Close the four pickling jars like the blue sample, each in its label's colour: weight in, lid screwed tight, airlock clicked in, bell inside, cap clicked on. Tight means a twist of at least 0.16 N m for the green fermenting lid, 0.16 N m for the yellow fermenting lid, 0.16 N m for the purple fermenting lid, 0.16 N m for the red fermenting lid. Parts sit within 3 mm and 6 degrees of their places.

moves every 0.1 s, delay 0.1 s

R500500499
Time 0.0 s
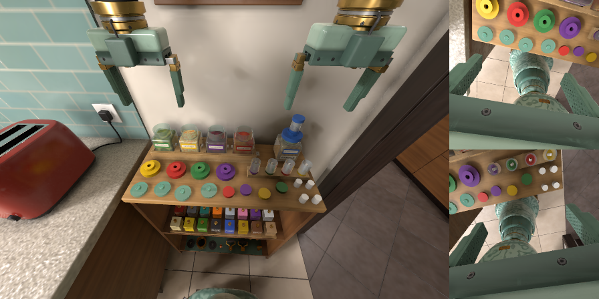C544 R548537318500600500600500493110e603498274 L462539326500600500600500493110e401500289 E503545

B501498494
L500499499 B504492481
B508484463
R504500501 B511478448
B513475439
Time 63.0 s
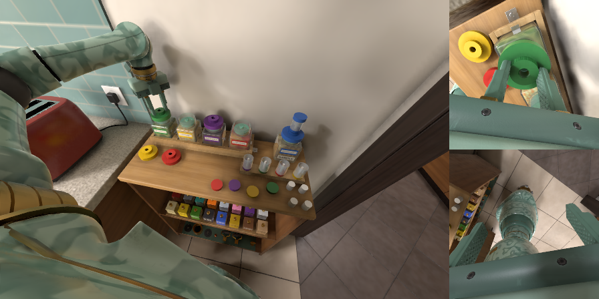C548 R600536238501600500555499416110e623514179 L439580373500600501586500550037e394530316 E527548

L499500499499554500500
L499500499500554500500
L499500500500553500500
L499500500500553500500
L499500500500553500500
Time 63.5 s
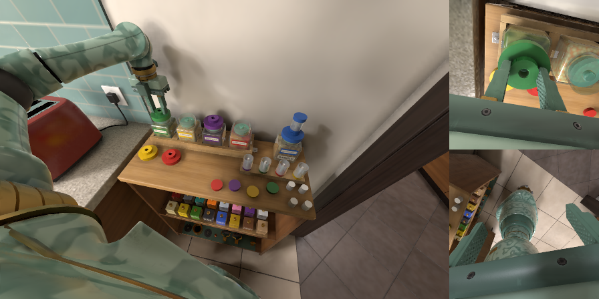C548 R600536238501600500555499416110e623514179 L439581373500600500594500465037e394532316 E527548

L499500500500553500500
L499500500500553500500
L499500500500553500500
L499500500500554500500
L499500500500550500500
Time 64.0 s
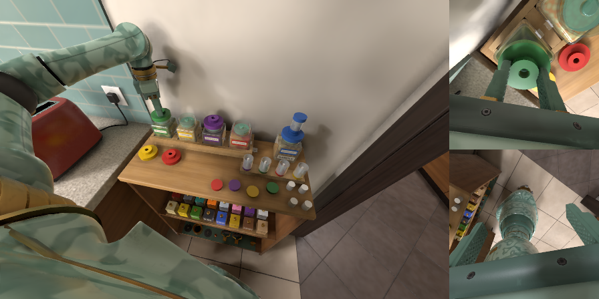C548 R600536238501600500555500416110e623514179 L439581373500600501514501401037e394534316 E527548

L499500500500531500500
L499500500500512500500
hold
hold
L499500500500499500510
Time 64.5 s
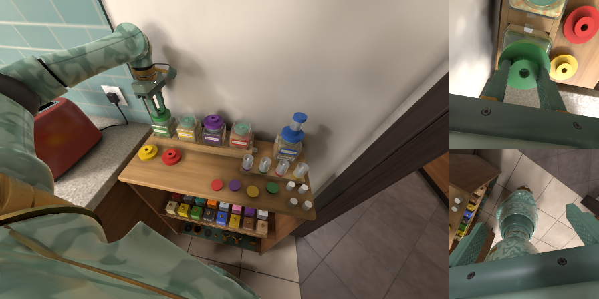C548 R600536238501600500555500416110e623514179 L439581373500600501476501403037e394535316 E527548

L499500500500499500509
hold
hold
L500499499500496500500
L500499499500478500500e499495499
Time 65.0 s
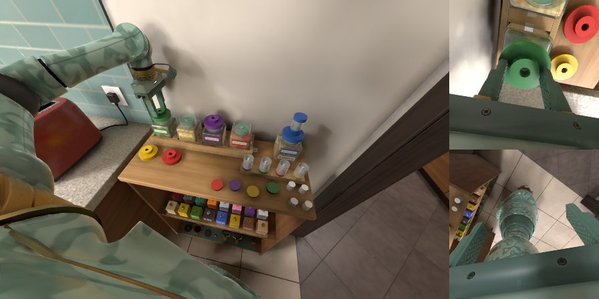C548 R600536238501600500555499416110e623514179 L439581373500600501477501403046e394535316 E527548

L500499500500459500500
L500499500500448500500
L500500499500446500500
L500499499500446500500
L500499499500446500500
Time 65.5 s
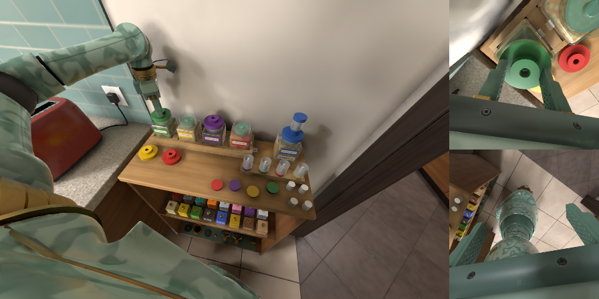C548 R600536239501600500555499416110e623514179 L439581373500600501545501411046e394533316 E527548

L501500500500446500500
L501500500500446500500
L500500500500446500500
L500499499500447500500e499494499
L500499499500447500500
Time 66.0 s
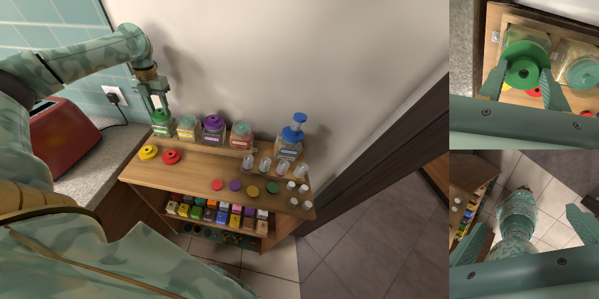C548 R600536239501600500555499416110e623514179 L439581373500600501600500498046e394531316 E527548

L500499500500446500500
L499500500500446500500
L500500500500450500500
L500499500500468500500
hold
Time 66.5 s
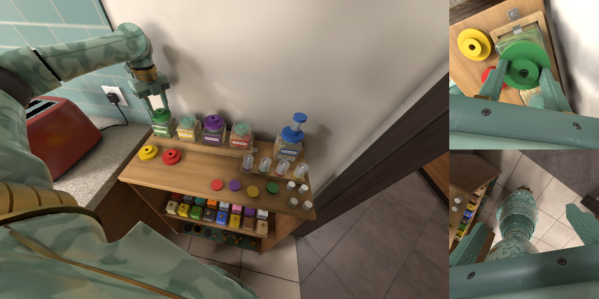C548 R600536239501600500555499416110e623514179 L440581373500600500561500579046e395530316 E527548

hold
hold
L500500499501500500484
hold
L500500500500500500500
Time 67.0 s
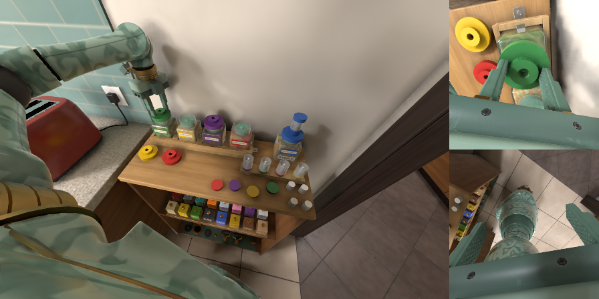C548 R600536239501600500555499416110e623514179 L440581373500600501558500582035e394530316 E527548

hold
L500500500500512500500
L500500499500533500500
L500500499500547500500
L500500499499552500500
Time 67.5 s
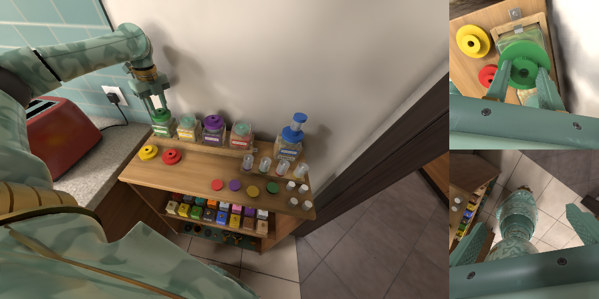C548 R600536239501600500555499416110e623514179 L440581373500600501580500560035e394531316 E527548

L500500499499553500500e499500499
L499500499500554500500
L499500499499554500500
L499500499499553500500
L499500499500553500500
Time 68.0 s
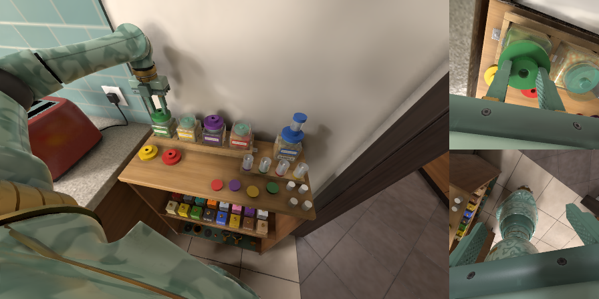C548 R600536239501600500555499416110e623514179 L439581373500600500595500468035e394532316 E527548

L499500500500554500500
L499500500500553500500
L499500500500553500500
L499500500500554500500
L499500500500554500500
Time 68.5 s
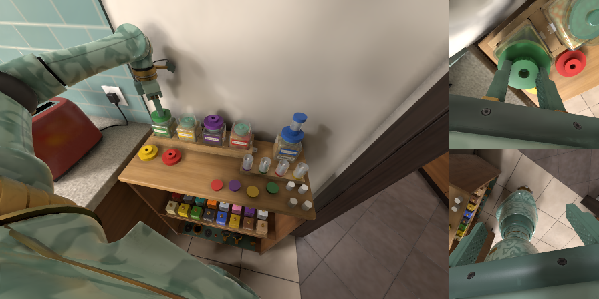C548 R600536239501600500555500416110e623514179 L439581373500600501536501407034e394534316 E527548

L499500500500542500500
L499500500500523500500
hold
hold
L500499500500502500504
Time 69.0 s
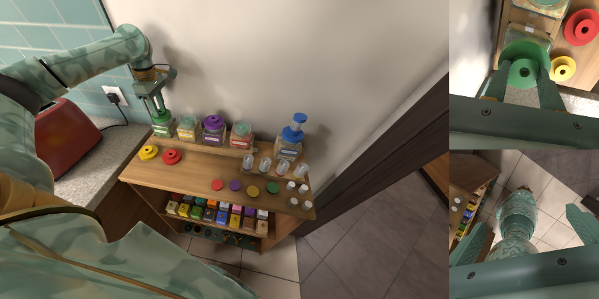C548 R600536239501600500555499416110e623514179 L439581373500600501481501402037e394535316 E527548

hold
L501500500500502500510
L501499500500501500509
L500499499
hold
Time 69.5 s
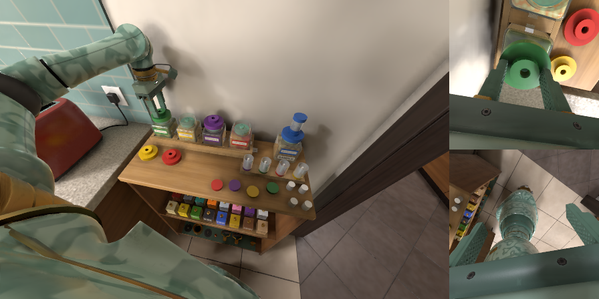C548 R600536239501600500555499416110e623514179 L439581373500600500480500402046e394535316 E527548

L499496499500497500500
L500488500500489500500e501493501
L499484497500484500500e499491499
L497485492500482500500
L494490485500481500500
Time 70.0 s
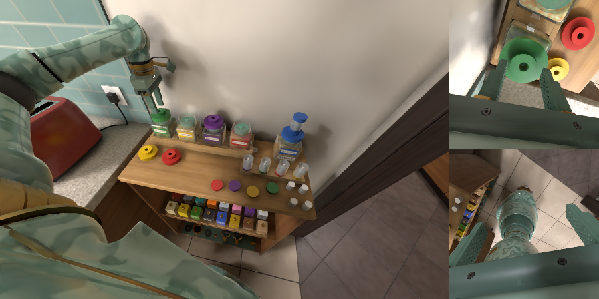C548 R600536238501600500555499416110e623514179 L439576371500600501500501400046e393532315 E527548

L491495480500481500500
L489500478500482500500
L489505477500482500500
L489509478499482500500
L489513480499482500500
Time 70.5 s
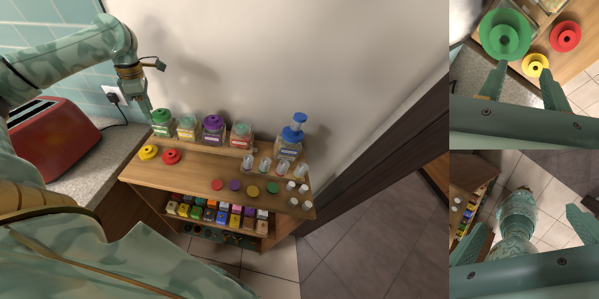C548 R600536238501600500555499416110e623514179 L433577360500600501533501406046e385534307 E527548

L490516483499482500500
L490518484500482500500
L491520486500482500500
L491521488500482500500
L492522490499482500500
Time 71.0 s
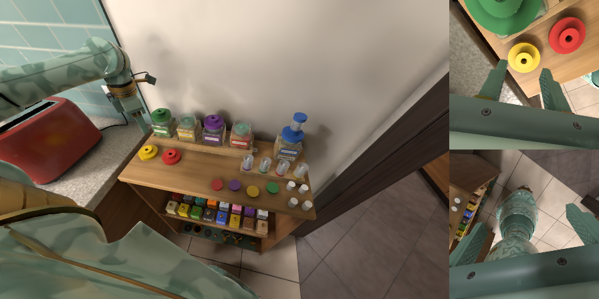C548 R600536238501600500555499416110e623514179 L429586353500600501560501420046e380536300 E527548

L493523491500482500500
L493523492500482500500
L494521493500482500500
L495518495500482500500
L497516497500482500500
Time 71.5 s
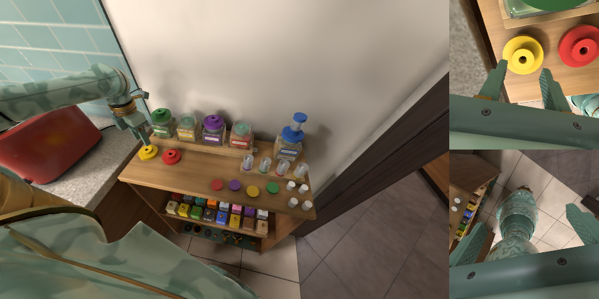C548 R600536238501600500555499416110e623514179 L425598349500600501585500447046e377538295 E527548

L498511498500486500500
L500504500500493500500
L500500500
hold
hold
L500509500
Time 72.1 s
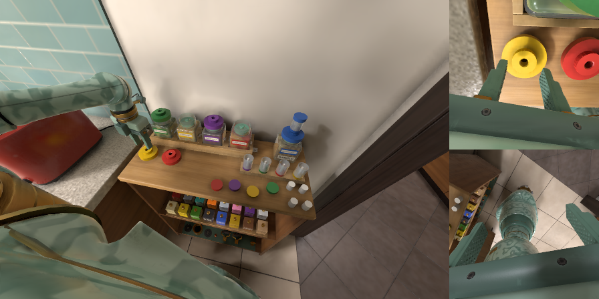C548 R600536238501600500555499416110e623514179 L424601349500600500591500459046e377538295 E527548

L500517500
L500519499
L500514499
L499508500
hold
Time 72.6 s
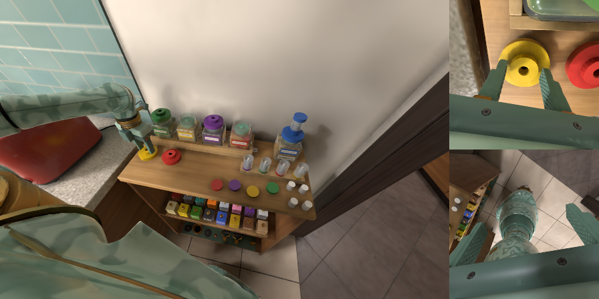C548 R600536238501600500555499416110e623514179 L425608348500600500591500458046e377539296 E527548

L500500500
hold
L500499499500500500485
hold
hold
hold
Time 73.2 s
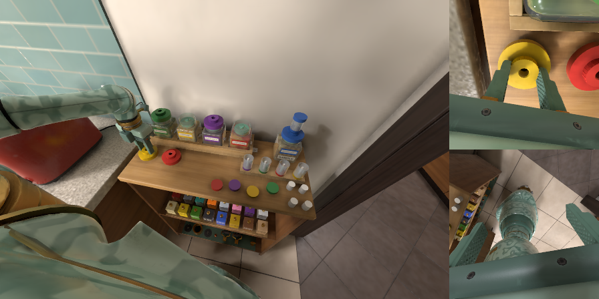C548 R600536238501600500555499416110e623514179 L424609348500600500591500458036e377539296 E527548

L500498500500499500500
L500492500500492500500
L501484500500485500500
L502478499500482500500
L505475498500482500500
L511472497500482500500
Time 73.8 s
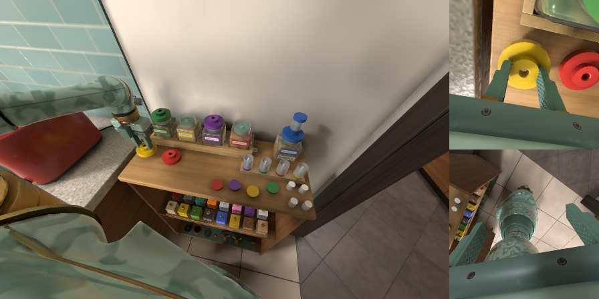C548 R600536238501600500555499416110e623514179 L425601348500600500598500482036e377538295 E527548

L516470496500482500500
L521470497500482500500
L523471498500482500500
L525473500500482500500
L527475502500482500500
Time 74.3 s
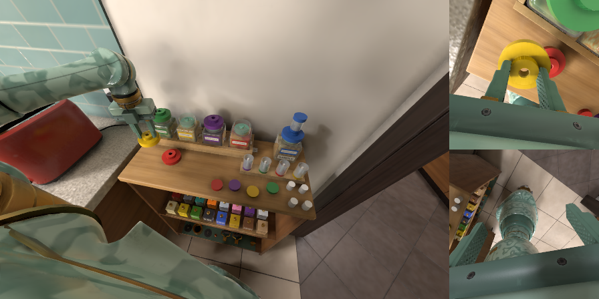C548 R600536238501600500555499416110e623514179 L435587347500600501599500512036e379537299 E527548

L529478506500481500500e517492524
L530481509500481500500e520489525
L530483513500481500500e522488526
L529487516500482500500
L528491521500482499500
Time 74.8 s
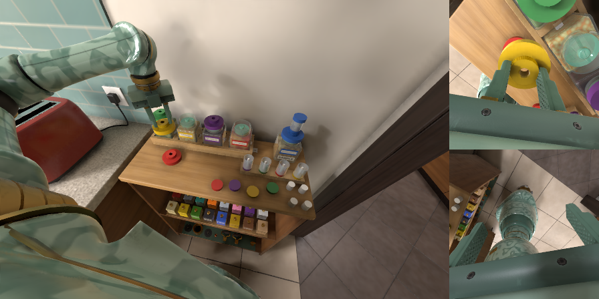C548 R600536239501600500555499416110e623514179 L452576352499600500588500547036e392532314 E527548

L527495524500482499500
L523499524501482500500
L520501524501481500500
L515503521501482500500
L510503517501483500500
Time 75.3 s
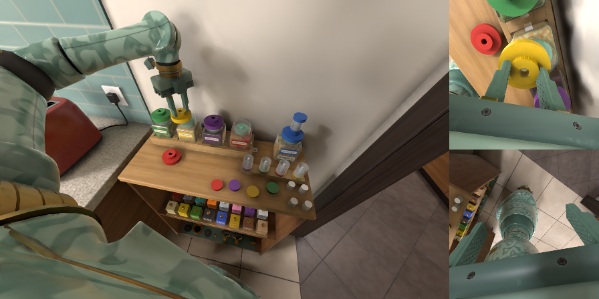C548 R600536239501600500555499416110e623514179 L464575364500600500568500574036e405528324 E527548

L505502509500489499500
hold
hold
hold
L500504500
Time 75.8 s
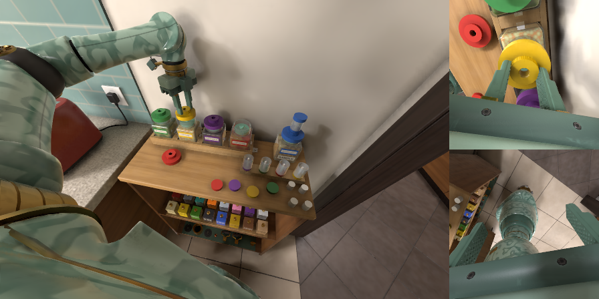C548 R600536239501600500555499416110e623514179 L465575367501600500560500580036e407528325 E527548

L500507500
L499508500
L499508499
L500507499
L500505500501503500500
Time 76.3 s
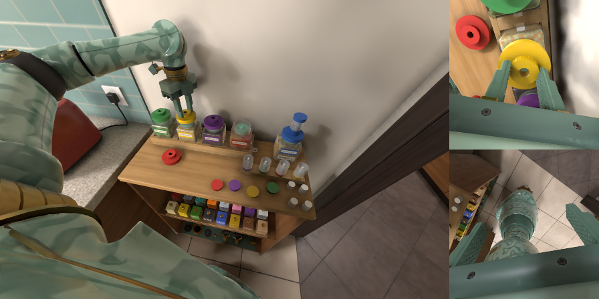C548 R600536239501600500555499416110e623514179 L465579367501600500560500580036e407530325 E527548

L500502500500522500500
L500501500500542500500
L499501500500551500500
L499501500500553500500
L499501500500553500500
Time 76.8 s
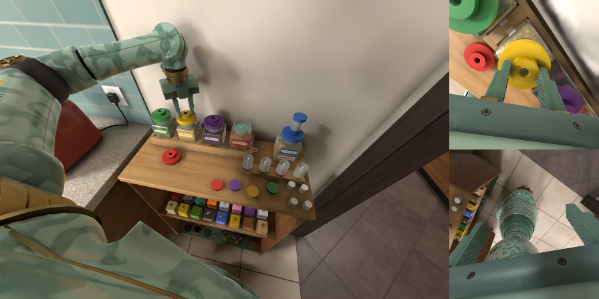C548 R600536239501600500555500416110e623514179 L465580367500600500597500523036e406533325 E527548

L499501500500554500500
L499501500500553500500
L499501500500554500500
L499501500500554500500
L499501500500553500500
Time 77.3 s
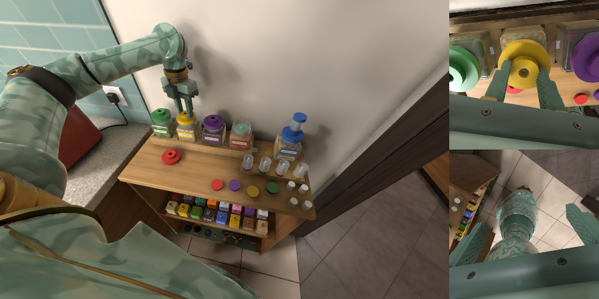C548 R600536239501600500555500416110e623514179 L465580367500600500573500432036e407537325 E527548

L499501500500553499500
L499501500500553499500
L499501500500553500500
L499501500500549500500
L499501500500532500500
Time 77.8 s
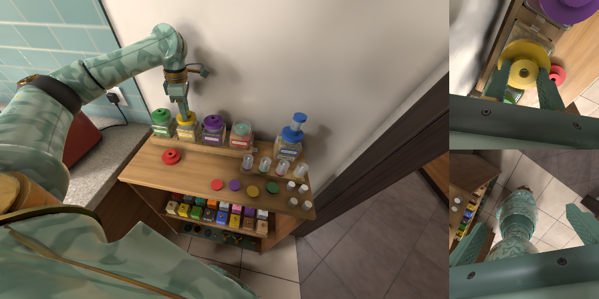C548 R600536239501600500555500416110e623514179 L465580367500600501495501400036e407540325 E527548

hold
hold
hold
L499501500500500500510
hold
hold
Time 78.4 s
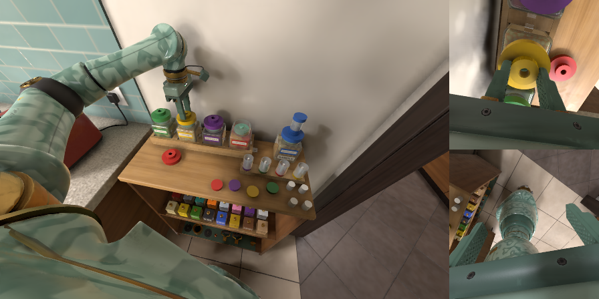C548 R600536239501600500555500416110e623514179 L465581367501600501476501403046e407542325 E527548

hold
L500499500500488501500
L500499500500467501500
L501499499500452500500
L500499499500447500500
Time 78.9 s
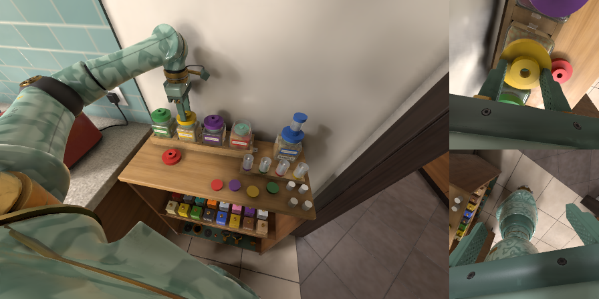C548 R600536239501600500555499416110e623514179 L465581367500600501507501400046e407540325 E527548

L500499499500447500500
L500499500500447500500
L500499500500447500500
L500499500500447500500
L500499499500447500500
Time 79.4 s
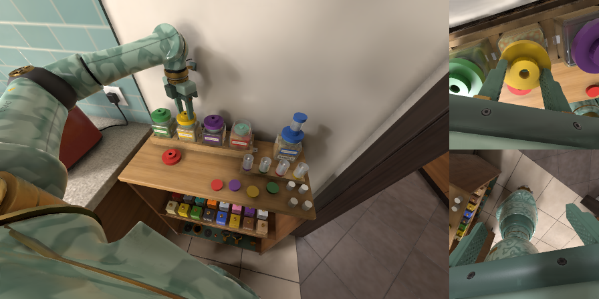C548 R600536239501600500555499416110e623514179 L465581367500600500586500450046e407535325 E527548

L500500499500447500500
L500500499501447500500
L500499500501446500500
L500499500500447500500
L500499500500447500500
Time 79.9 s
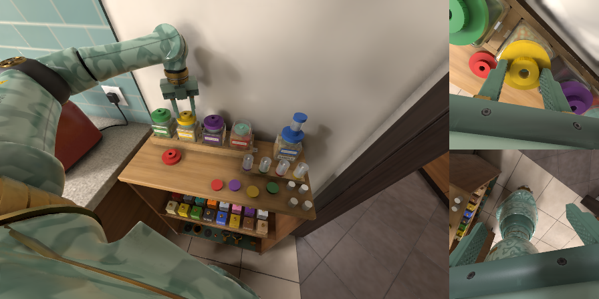C548 R600536239501600500555499416110e623514179 L465580367500600500590500544046e407531325 E527548

L500500500500459500500
L500499500500479500500
hold
hold
L500500499
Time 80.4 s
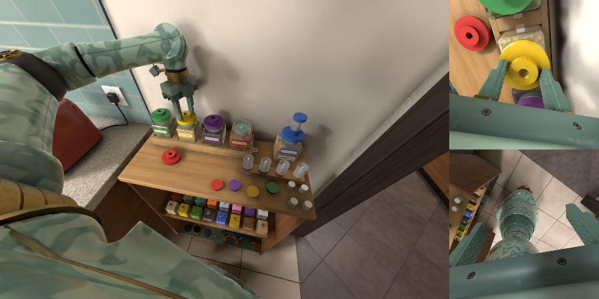C548 R600536239501600500555499416110e623514179 L465580367500600500560500580046e407530325 E527548

L500500499500501500484
hold
hold
hold
L500500500500511499500
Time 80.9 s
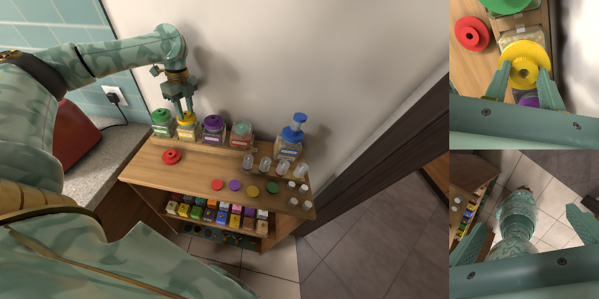C548 R600536239501600500555499416110e623514179 L465581367500600500560500580036e407530325 E527548

L500500500500532499500
L500500500500548500500
L500500500501553500500
L500500499500553499500
L500500499500553499500
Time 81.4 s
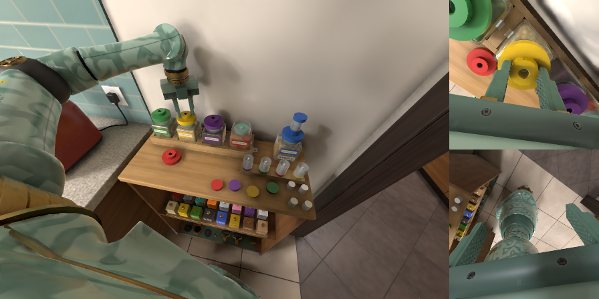C548 R600536239501600500555499416110e623514179 L465581367500600500597500523036e407532325 E527548

L500500499500553499500
L500500500500554499500
L500500500500554500500
L499500500500553500500
L499500500500553500500
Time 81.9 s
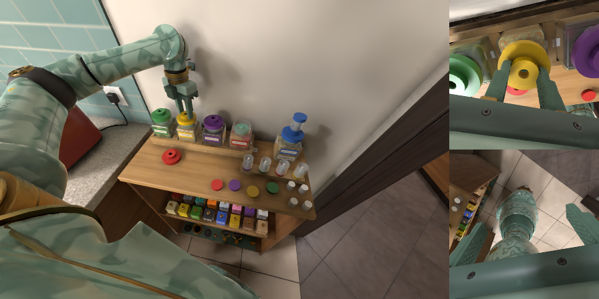C548 R600536239501600500555500416110e623514179 L465581367500600501567501425036e407537325 E527548

L499500500500553500500
L499500500499553500500
L499500500499553500500
L499500500500542500500
L499499500500521500500
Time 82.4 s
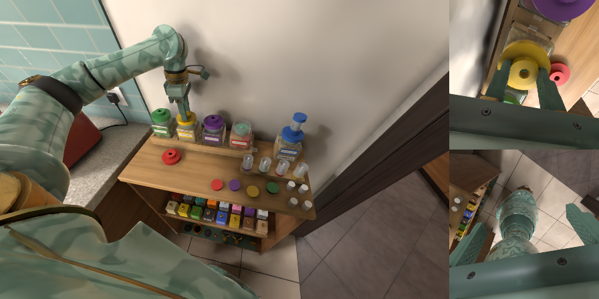C548 R600536239501600500555500416110e623514179 L465581367500600501481501402036e407541325 E527548

hold
hold
L499499500500500500510
hold
hold
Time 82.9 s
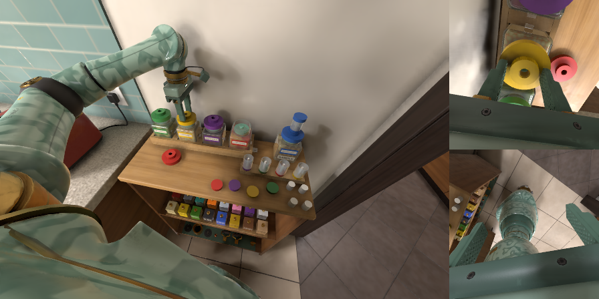C548 R600536239501600500555499416110e623514179 L465581367500600501476501403046e407542325 E527548

hold
L500500500500496500500
L500500500500479500500
L500500499500460500500
L500499499500452500500
